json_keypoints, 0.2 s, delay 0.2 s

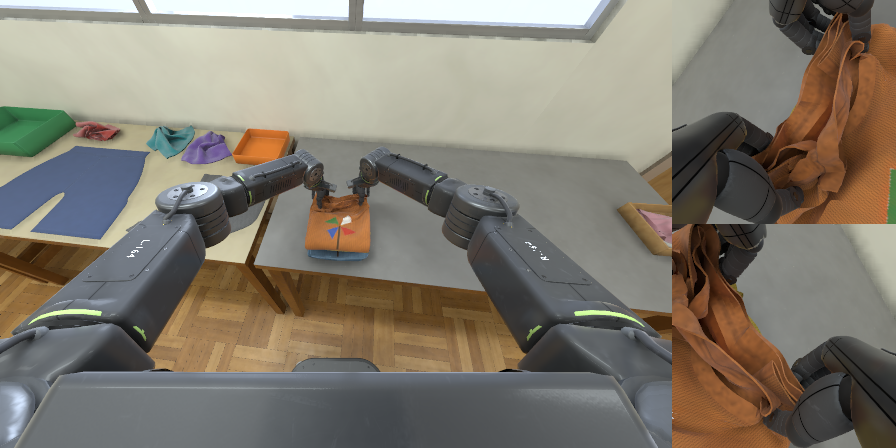R 643 -83 869, -27 -10 -96, 90 32 -29, 6, tips 14 32 104, 17 51 105, 3 51 105, -10 49 103, -24 51 92. L 627 51 871, -27 10 -96, -90 34 29, 9, tips 13 -31 103, 18 -53 105, 4 -53 105, -11 -52 103, -24 -53 92. Base. Head 0 54. Camera 128 0 1460, 58 0 -82, 0 -100 0
{"right": {"points": [675.0, -71.0, 984.4, 631.0, -87.3, 873.1, 654.6, -78.9, 865.6], "thumb": [14.1, 32.4, 103.6], "index": [17.4, 50.9, 105.1], "middle": [2.9, 51.5, 105.1], "ring": [-10.4, 49.2, 102.5], "little": [-23.7, 50.5, 91.8]}, "left": {"points": [658.7, 38.8, 986.1, 613.7, 56.0, 875.2, 639.7, 46.2, 866.9], "thumb": [13.0, -31.4, 103.2], "index": [17.7, -52.9, 105.0], "middle": [3.6, -52.9, 104.7], "ring": [-10.7, -51.6, 102.6], "little": [-23.6, -53.0, 91.6]}, "base": [0.0, 0.0, 0.000], "head": [0.001, 0.951]}

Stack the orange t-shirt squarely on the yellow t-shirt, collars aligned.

{"right": {"points": [660.2, -77.7, 989.9, 627.8, -89.2, 872.5, 672.5, -73.3, 868.3], "thumb": [12.0, 19.2, 104.5], "index": [17.7, 58.0, 105.3], "middle": [3.3, 57.8, 105.1], "ring": [-10.4, 57.8, 102.1], "little": [-23.6, 60.1, 91.8]}, "left": {"points": [642.5, 46.5, 992.0, 609.1, 59.2, 874.7, 656.8, 41.2, 870.3], "thumb": [12.5, -16.6, 104.4], "index": [17.6, -60.0, 105.6], "middle": [3.6, -60.0, 105.2], "ring": [-10.7, -59.8, 102.2], "little": [-22.6, -61.8, 91.6]}, "base": [0.0, 0.1, 0.000]}
